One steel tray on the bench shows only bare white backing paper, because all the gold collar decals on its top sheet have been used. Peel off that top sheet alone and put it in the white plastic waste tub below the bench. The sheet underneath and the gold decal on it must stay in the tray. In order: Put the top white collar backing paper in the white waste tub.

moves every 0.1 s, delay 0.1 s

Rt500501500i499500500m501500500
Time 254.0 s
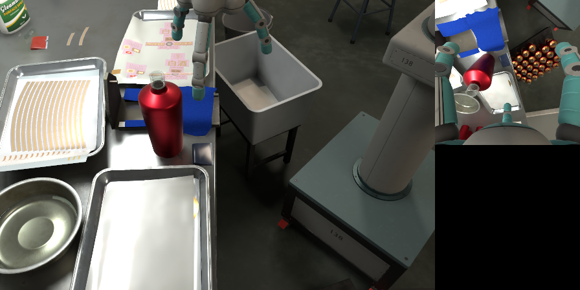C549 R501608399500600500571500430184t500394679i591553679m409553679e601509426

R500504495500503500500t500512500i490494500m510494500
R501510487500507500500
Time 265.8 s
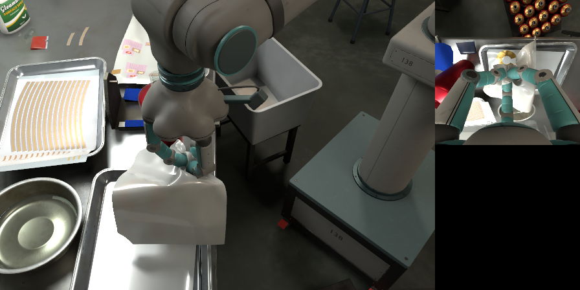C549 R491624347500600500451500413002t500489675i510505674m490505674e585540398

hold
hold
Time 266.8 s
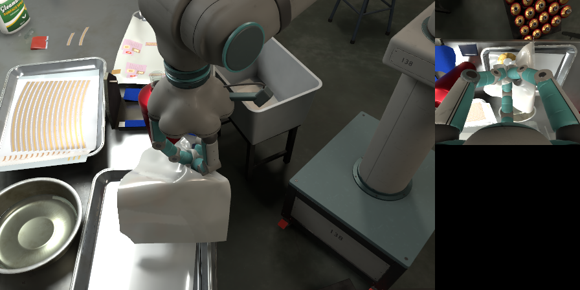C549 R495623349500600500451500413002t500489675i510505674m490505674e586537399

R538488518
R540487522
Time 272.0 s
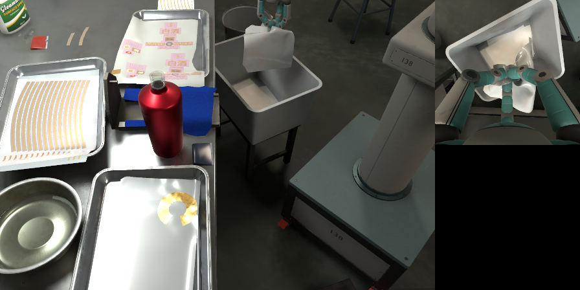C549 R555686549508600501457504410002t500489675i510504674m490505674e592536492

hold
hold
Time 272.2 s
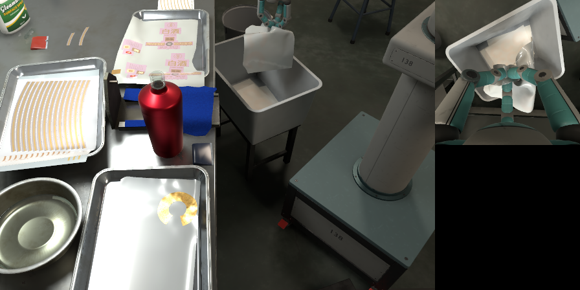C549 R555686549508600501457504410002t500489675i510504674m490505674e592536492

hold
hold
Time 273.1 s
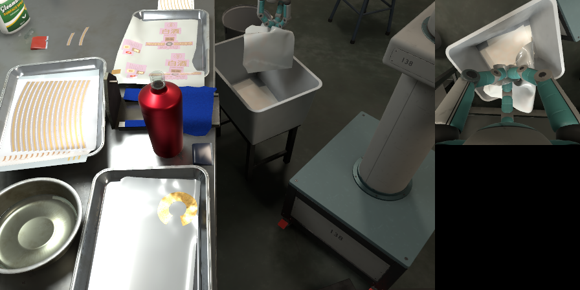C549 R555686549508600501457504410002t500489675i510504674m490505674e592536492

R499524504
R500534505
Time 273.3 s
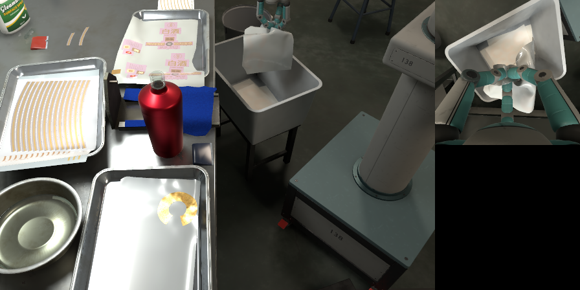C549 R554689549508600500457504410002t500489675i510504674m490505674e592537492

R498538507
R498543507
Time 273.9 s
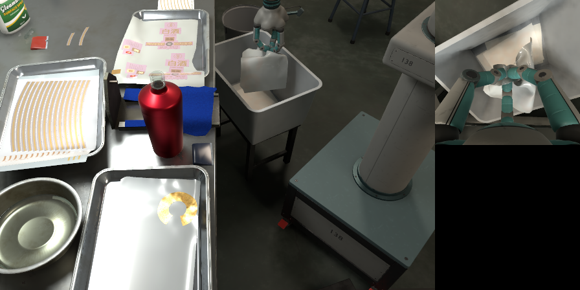C549 R553717554508600500457503410002t500489675i510504674m490505674e585559500

R499546506
R500547505
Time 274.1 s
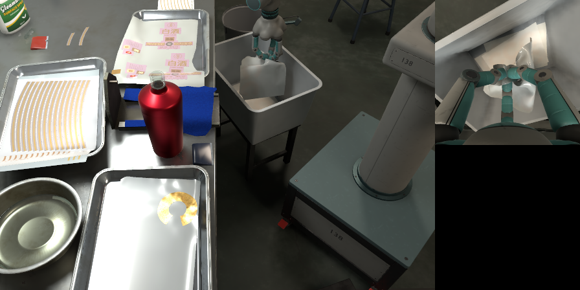C549 R553728555508600500457503410002t500489675i510504674m490505674e583569502

R500545505
R500540504
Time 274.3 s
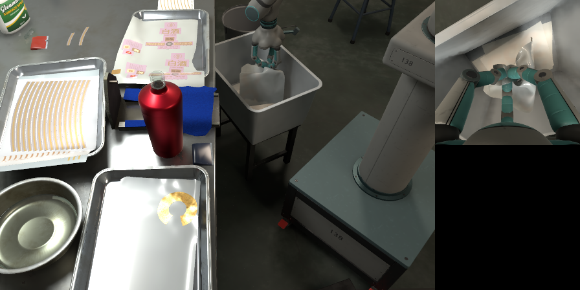C549 R553738556508600500457503410002t500489675i510504674m490505674e582579503

R500533504
R499524503
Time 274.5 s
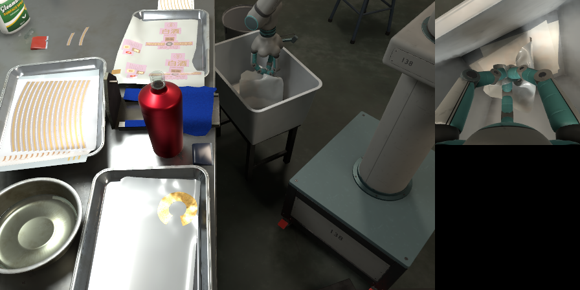C549 R553747557508600500457503410002t500489675i510504674m490505674e582588504

R499517502
R499508501
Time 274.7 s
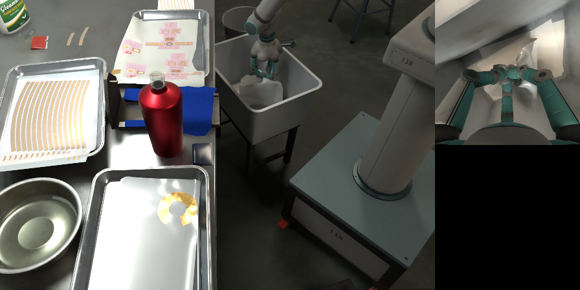C549 R553752557508600500457503410002t500489675i510504674m490505674e583594504

R500502500
hold
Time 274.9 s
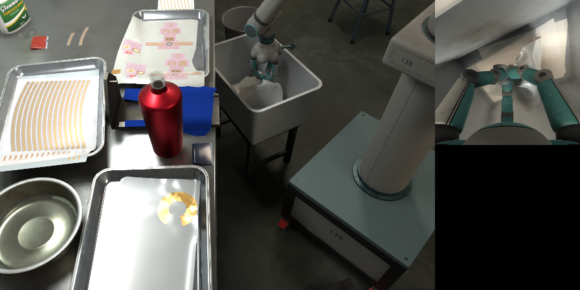C549 R553753558508600500457504410002t500489675i510504674m490505674e583597504

hold
Rt500518488i478488482m523487482
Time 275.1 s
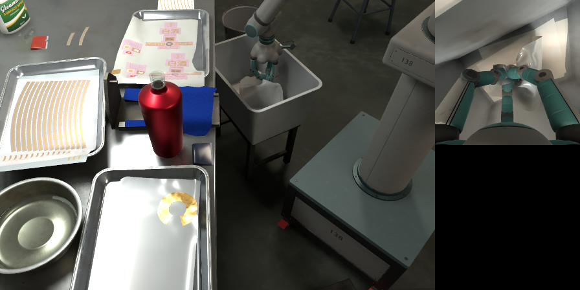C549 R553753558508600500457504410002t500489675i510504674m490505674e583597504

Rt500504495i491496492m510495492
Rt500482502i513509502m488508502
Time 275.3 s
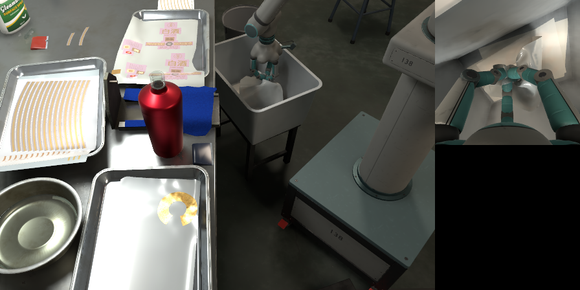C549 R553753558508600501457504410002t500489675i510504673m490504674e583597504

Rt500471504i525516505m475516505
Rt500472505i527517507m472517507
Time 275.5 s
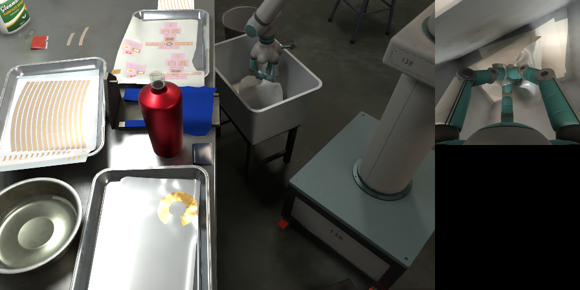C549 R553753558508600501457504410029t500472677i520511675m480511676e583597504

Rt500486502i516510504m483510504
Rm494504501
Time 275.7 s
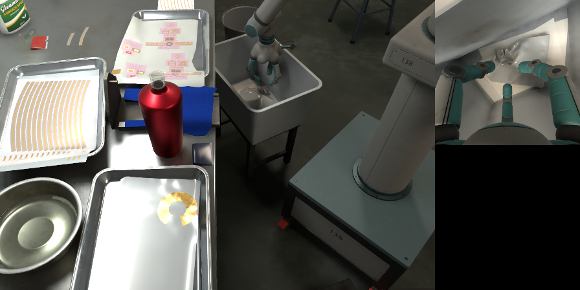C549 R553753558508600501457504410058t500460679i533519678m467519679e583597504

Ri501501500
R500497500t500498500i502501500m498501500
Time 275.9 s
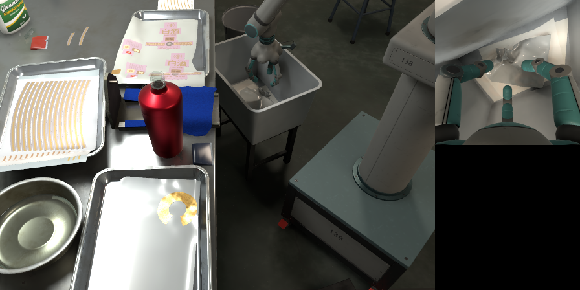C549 R553753558508600501457504410064t500458679i536521679m464521679e583597504

R500489499
R500479498
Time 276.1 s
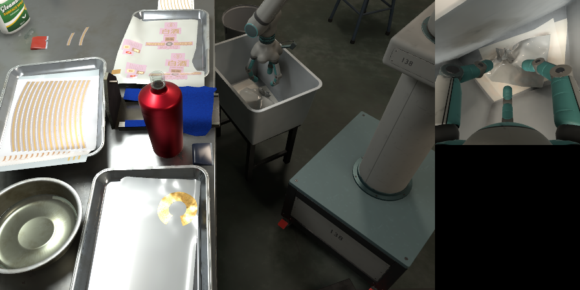C549 R553752557508600501457504410066t500457679i537521679m463521679e583596504

R500469497
R500462496
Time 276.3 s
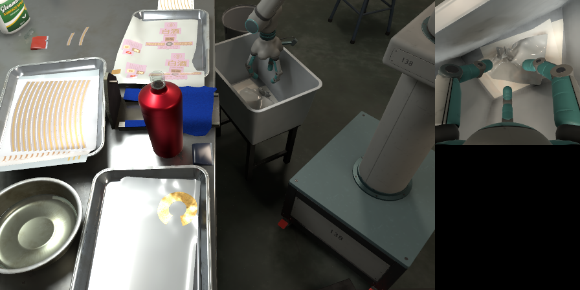C549 R553746557507600501457504410067t500457679i538522679m462522679e583591504

R500457496
R500454496
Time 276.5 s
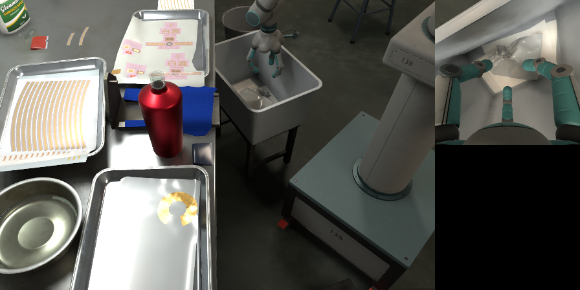C549 R553738556507600501457504410067t500457679i538522679m462522679e582582503

R500452496
R500452495
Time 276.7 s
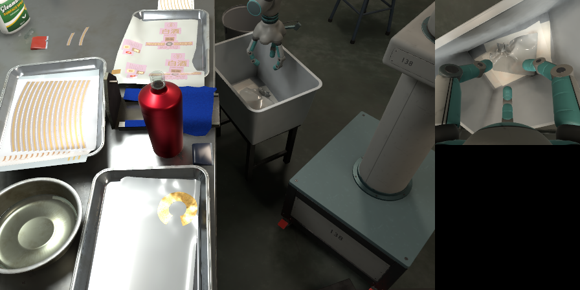C549 R553727555507600501457504410067t500457679i538522679m462522679e583573502

R500452495
R500452495
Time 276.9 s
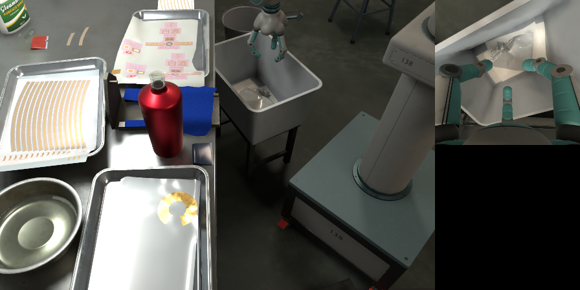C549 R553717554507600501457504410067t500457679i538522679m462522679e584563500

R500452495
R500453495
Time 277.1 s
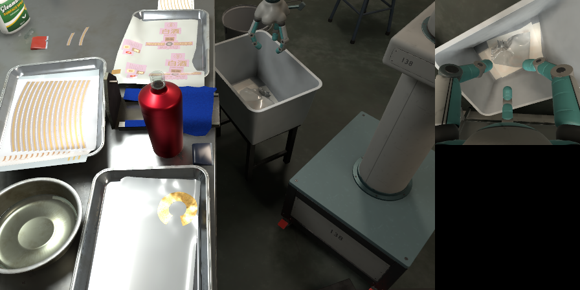C549 R553703553507600501457504410067t500457679i538522679m462522679e587549497

R500457495
R500463496
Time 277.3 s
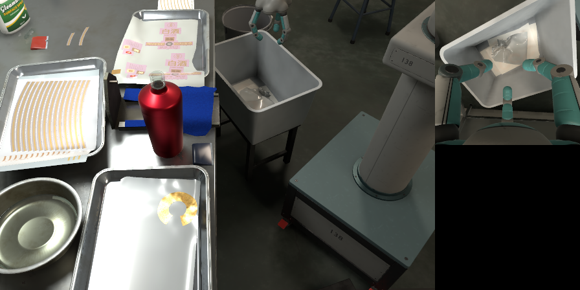C549 R553696552507600501457504410067t500457679i538522679m462522679e589545496

R499470497
R499478498
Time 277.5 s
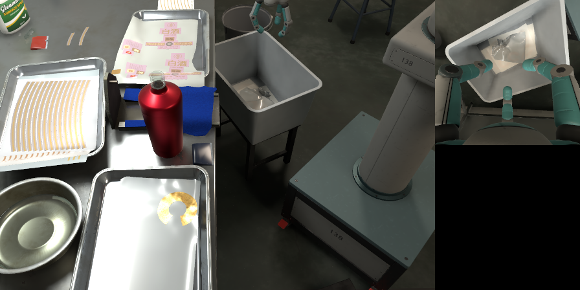C549 R553688551507600501457504410067t500457679i538522679m462522679e591539493

R500490499
hold
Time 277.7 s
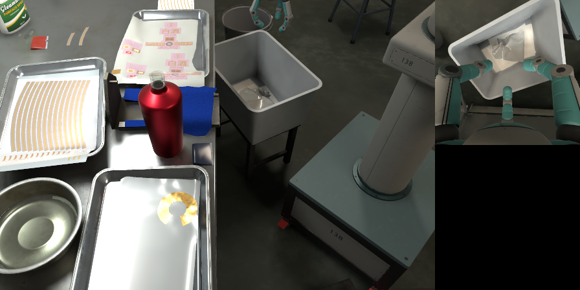C549 R553684550507600501457504410067t500457679i538522679m462522679e592536492

R500500500
hold
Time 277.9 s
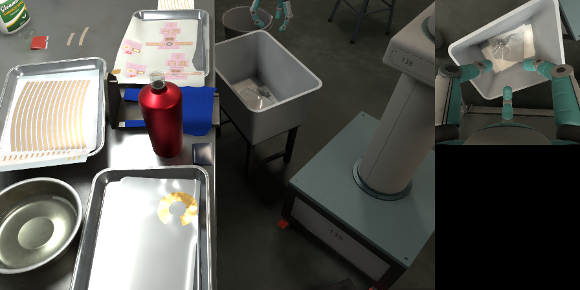C549 R553684550508600501457504410067t500457679i538522679m462522679e592536492

hold
hold
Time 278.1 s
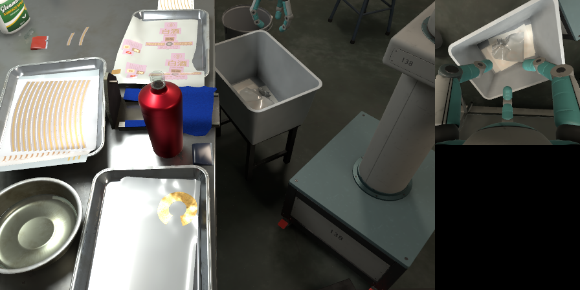C549 R553684550508600501457504410067t500457679i538522679m462522679e592536492

hold
hold
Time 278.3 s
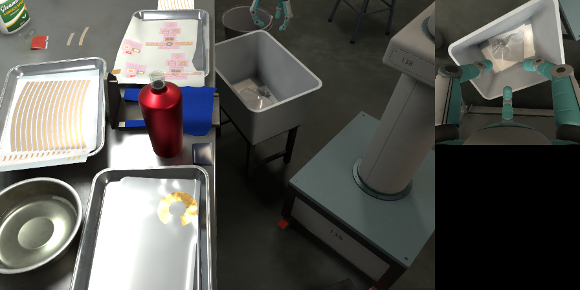C549 R553684550508600501457504410067t500457679i538522679m462522679e592536492

hold
hold
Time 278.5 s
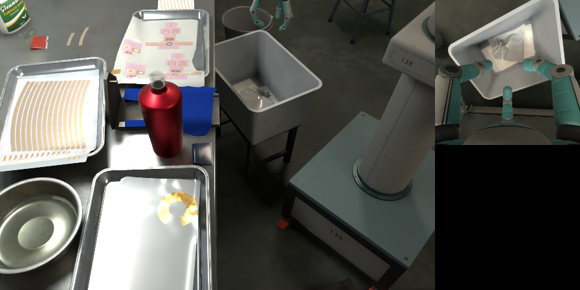C549 R553684550508600501457504410067t500457679i538522679m462522679e592536492

done
